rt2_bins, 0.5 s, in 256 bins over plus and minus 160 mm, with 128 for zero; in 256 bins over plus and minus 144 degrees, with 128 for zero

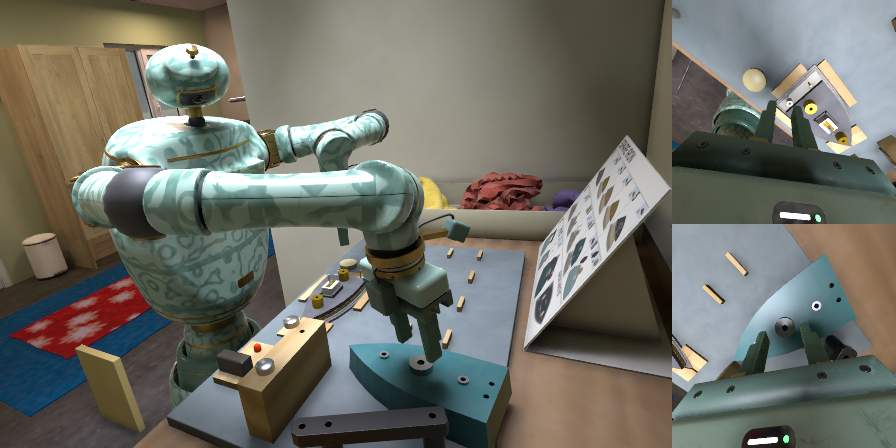R 681 -240 906, 8 15 -99, 87 -50 0, 44. L 421 62 918, 1 0 -100, 52 -85 1, 22. Base. Camera 824 -659 1226, -48 82 -31, 88 46 -13

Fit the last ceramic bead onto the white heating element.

0 128 128 128 128 128 128 153 112 228 113 128 128 160 204 128 128 128
